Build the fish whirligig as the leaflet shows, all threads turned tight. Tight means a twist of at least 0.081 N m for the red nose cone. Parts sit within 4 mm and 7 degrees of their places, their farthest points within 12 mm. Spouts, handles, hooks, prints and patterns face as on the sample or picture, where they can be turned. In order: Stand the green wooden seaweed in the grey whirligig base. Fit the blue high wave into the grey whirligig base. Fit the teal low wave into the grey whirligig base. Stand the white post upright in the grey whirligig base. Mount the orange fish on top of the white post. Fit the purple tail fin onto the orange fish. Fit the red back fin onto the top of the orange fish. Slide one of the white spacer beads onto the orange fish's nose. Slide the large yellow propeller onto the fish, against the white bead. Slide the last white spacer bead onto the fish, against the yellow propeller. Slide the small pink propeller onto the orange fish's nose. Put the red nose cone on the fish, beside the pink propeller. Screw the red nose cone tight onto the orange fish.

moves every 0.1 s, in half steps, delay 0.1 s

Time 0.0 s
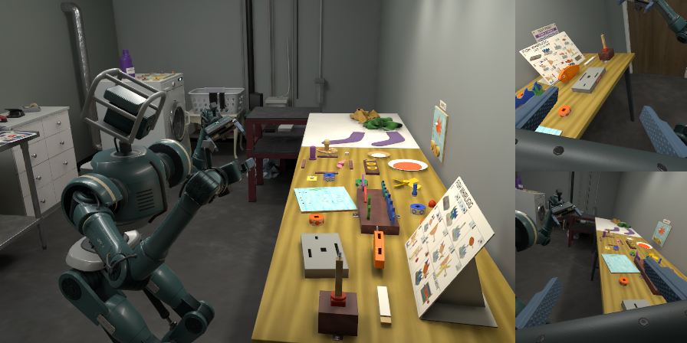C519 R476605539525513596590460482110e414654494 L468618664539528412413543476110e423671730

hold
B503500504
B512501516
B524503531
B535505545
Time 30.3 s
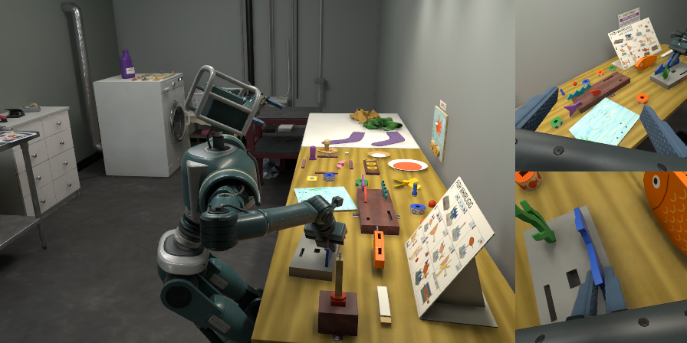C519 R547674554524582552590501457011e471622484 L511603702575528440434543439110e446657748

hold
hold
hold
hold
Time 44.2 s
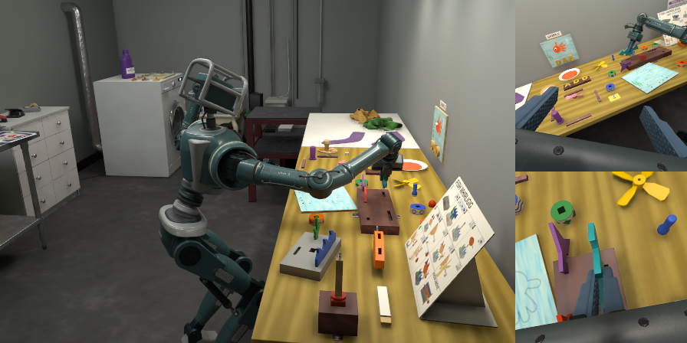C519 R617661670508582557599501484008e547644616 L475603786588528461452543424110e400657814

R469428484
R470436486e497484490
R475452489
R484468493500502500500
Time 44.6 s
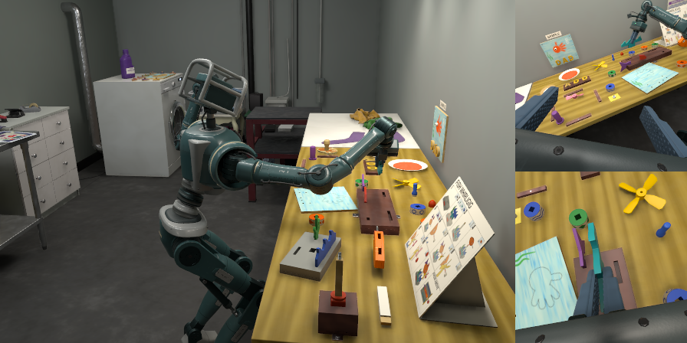C519 R610646667508582557599501484008e546639613 L475603786588528461452543424110e400657814

R492480496
R496492498
hold
hold
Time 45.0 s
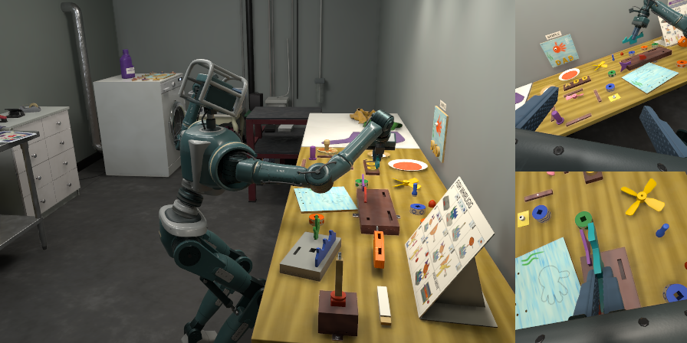C519 R608641666509582557598501483008e546638612 L475603786588528461452543424110e400657814

B499499500
B495497498
B488492494
B478487489
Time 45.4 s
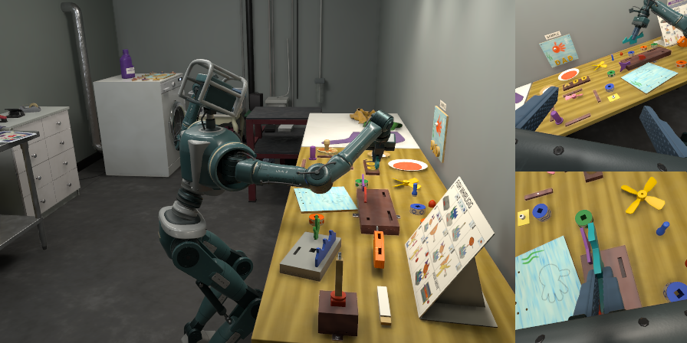C519 R607641664509582556598501482008e545638611 L474603785587528460452543424110e400657814

B469482485
B461477482
B455473479
B449470476
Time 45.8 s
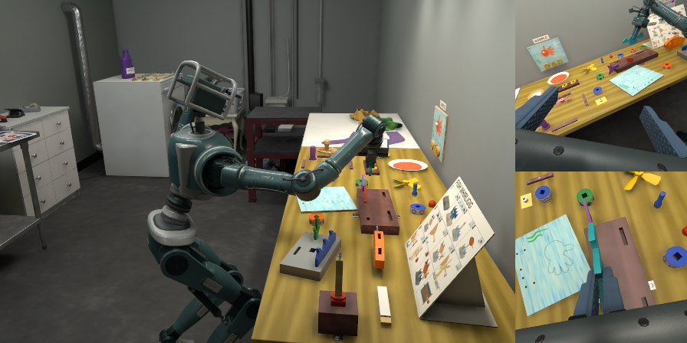C519 R595641643512582556597501478008e532638595 L468603770585528456448543426110e396657804

B446469474
B444468473
B444468473
B444468474
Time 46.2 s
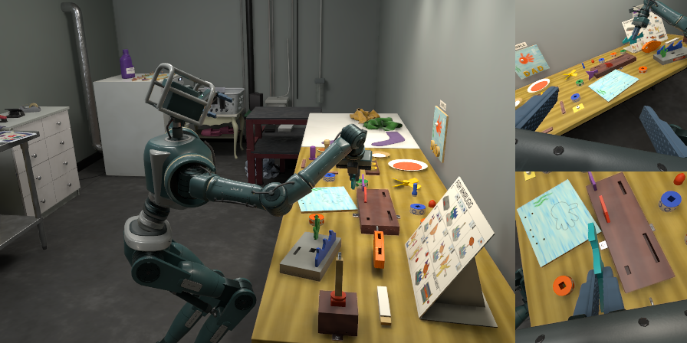C519 R573641609516582555595501470008e507638567 L457603746582528449442543431110e387657786

B446469475
B451471476
B457474479
B464478482
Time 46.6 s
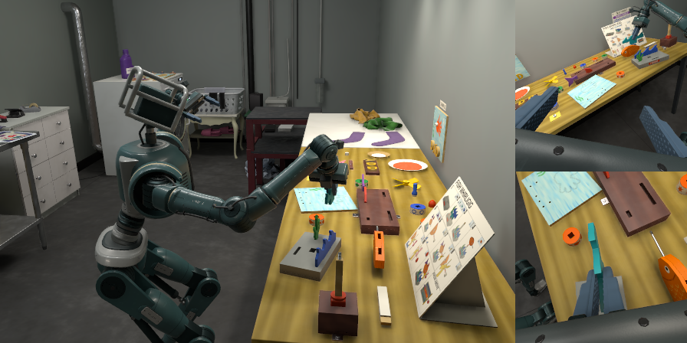C519 R549641579521582554593501463008e480638541 L444602724577528443437543436110e377657769

B471483486
B479488490
B488493495
hold
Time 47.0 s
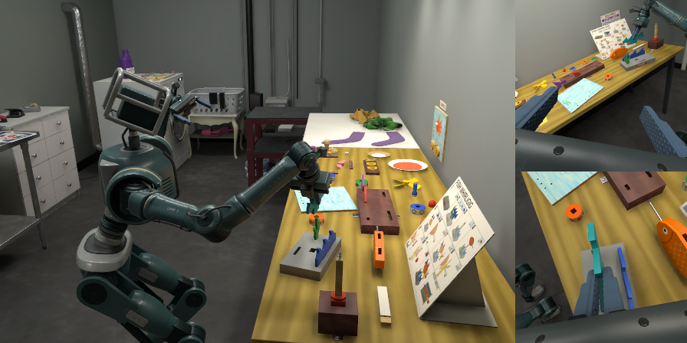C519 R536641564523582553591501459008e463638527 L436602714575528441435543438110e371657760

hold
hold
hold
hold
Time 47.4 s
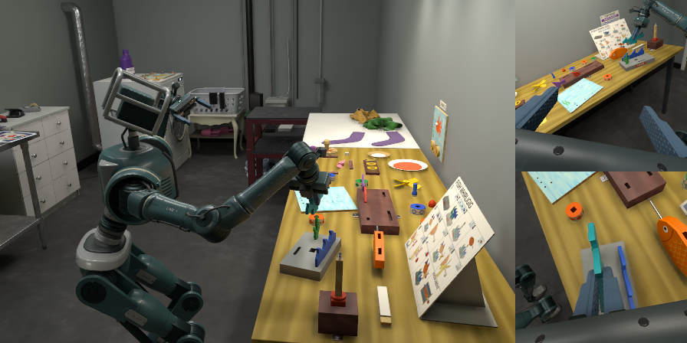C519 R536641564523582553591501459008e462638527 L436603714575528440435543438110e371657759

hold
R490502498
R478508495
R464522494500502500500
R455540493
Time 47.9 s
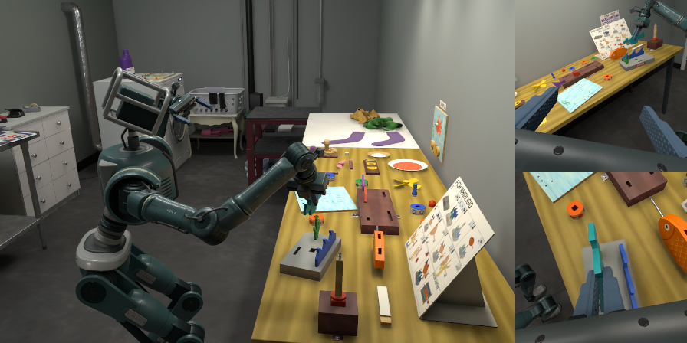C519 R533642564523582552591501459008e460639525 L436603714575528440435543438110e371657759

R457560492
R464576494500500503500
R475578495
R485572497
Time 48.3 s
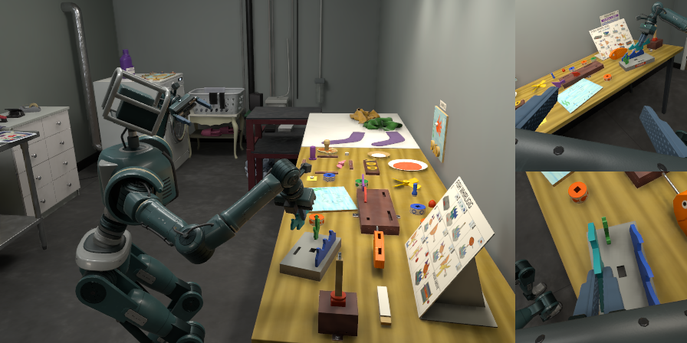C519 R524654562523582552591501458008e450648515 L436603713575528440435543438110e371657759

R493558498
R497542500
R500526500
R500514500
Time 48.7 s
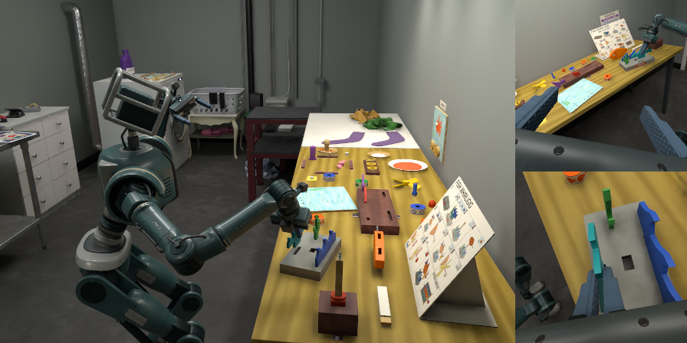C519 R522667561523582552591501458008e445653512 L436603713575528440435543438110e371657759

R500506500
hold
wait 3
R501500502
hold
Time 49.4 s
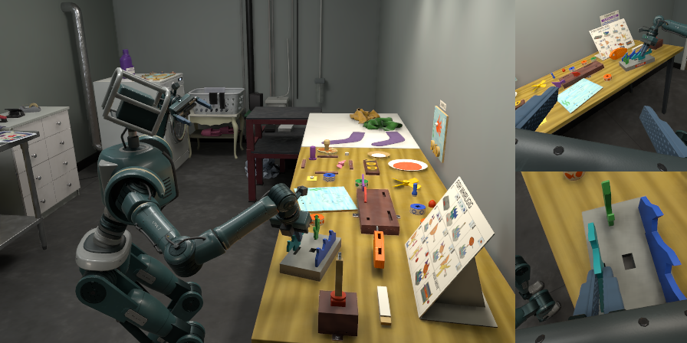C519 R522669561523583552591501458008e444654512 L436603713575528440435543438110e371657759

hold
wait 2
R501504502500502500500
R501506502
R500510500
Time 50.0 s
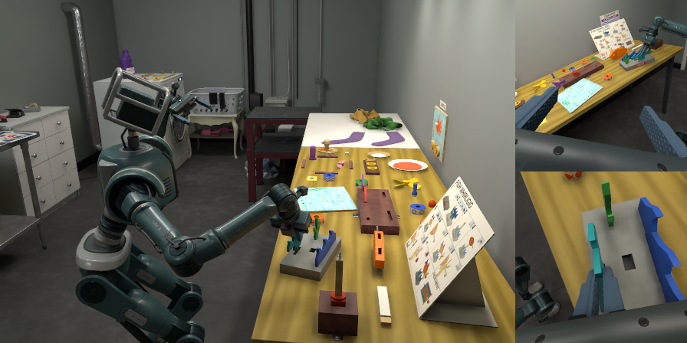C519 R522669562523583551590501457008e444654512 L436603714575528440435543438110e371657759

R500510500502500499500
R500510500
R500510500
R500512500
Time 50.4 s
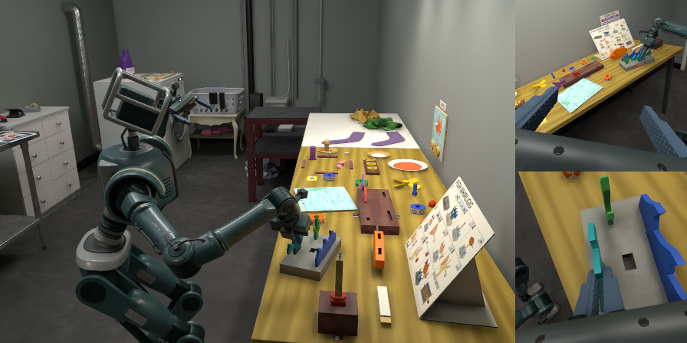C519 R522671562524582552590501457008e444654511 L436603713575528440435543438110e371657759

R500512500
R500512500
R501494502
hold
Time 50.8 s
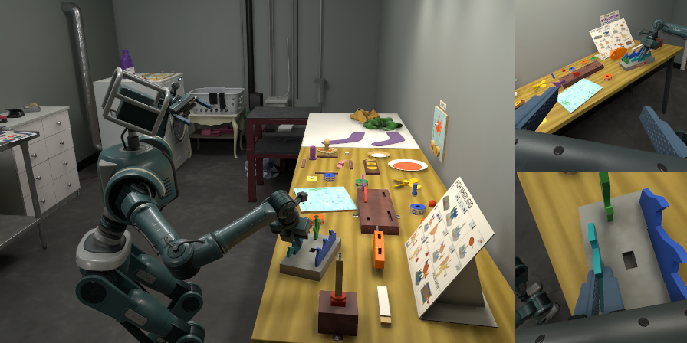C519 R522674562524582552590501457008e443655511 L436603713575528440435543438110e371657759

R501494502
hold
hold
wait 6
R500502500497500500500
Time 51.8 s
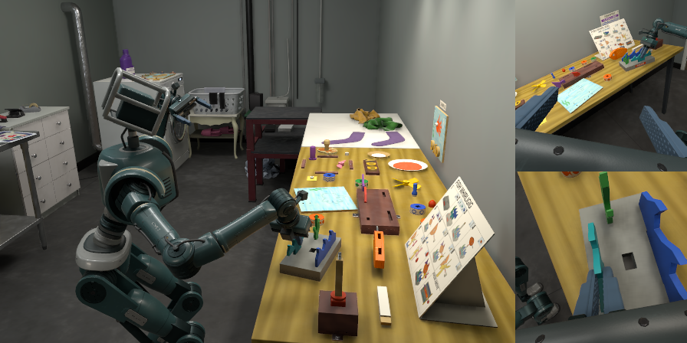C519 R522672562524582552590501457008e443655511 L436603713575528440435543438110e371657759

hold
hold
hold
R498502501
R498504501
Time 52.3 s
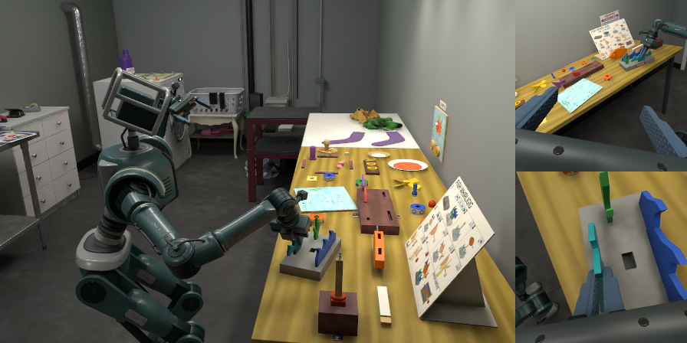C519 R522673562524583551590500457008e443655511 L436603713575528440435543438110e371657759

R500506500
R500508500
R500510500
R500510500
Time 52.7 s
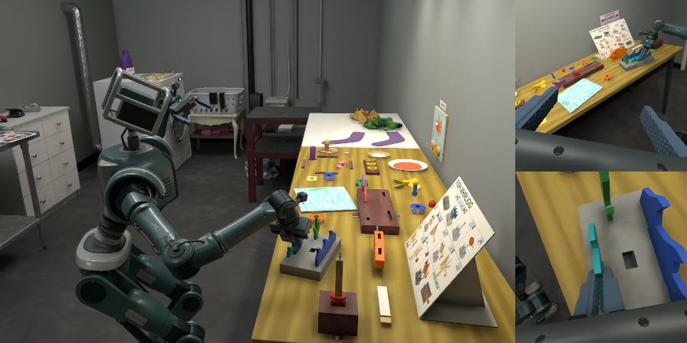C519 R522674562524583551590500457008e443655511 L436603714575528440435543438110e371657759

R500510500
R500510500
R500510500
R500510500
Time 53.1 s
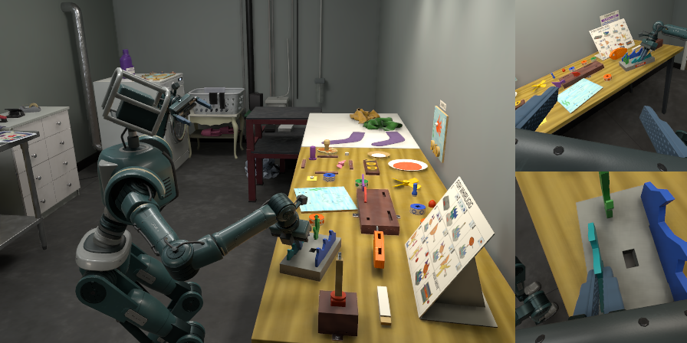C519 R522677562524583551590500457008e442656511 L436603713575528440435543438110e371657759

R501510502
R501508502
R500500500
hold
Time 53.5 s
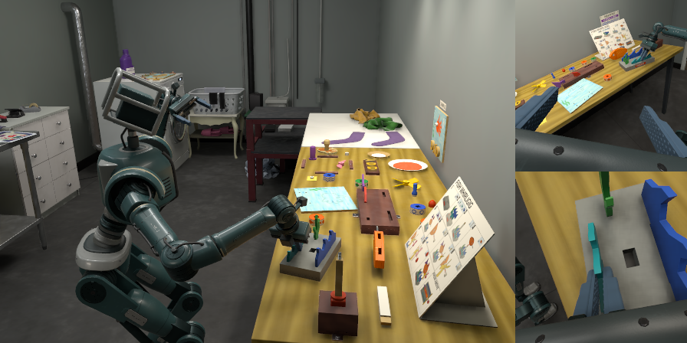C519 R522677562524582551590500457008e442656511 L436603714575528440435543438110e371657759

hold
hold
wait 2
R501500502500500500524
hold
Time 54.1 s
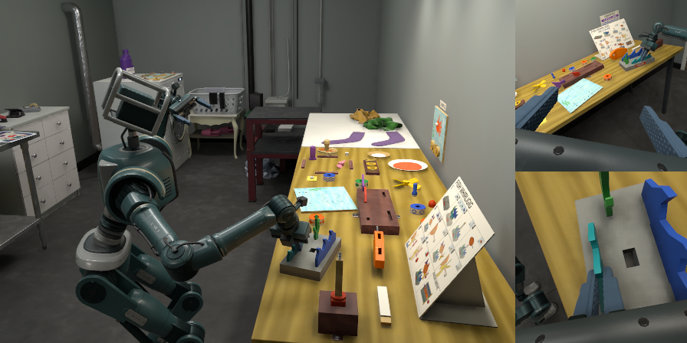C519 R522677562524583551590500457008e442656511 L436603714575528440435543438110e371657759

hold
hold
hold
hold
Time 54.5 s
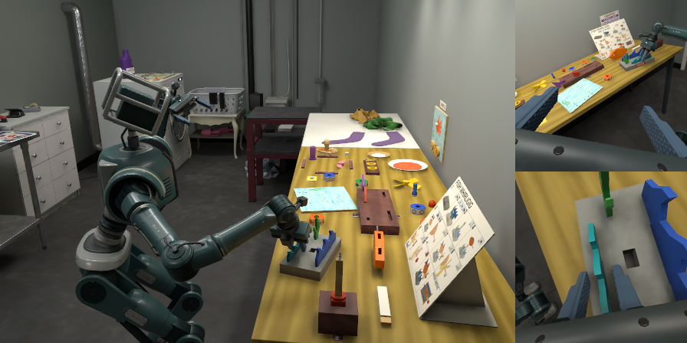C519 R522678562524583551590500457032e442656511 L436603714575528440435543438110e371657759

hold
R500492500
R500482500
R500470500501502502500
R499462498503504503510
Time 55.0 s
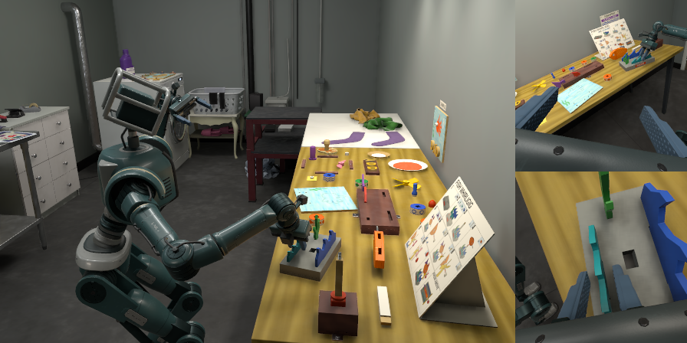C519 R522675562524583551590500457032e443656511 L436603713575528440435543438110e371657759

R502458499502510506500
R503462497503516510500
R506472498506522513500
R506482498508526516500
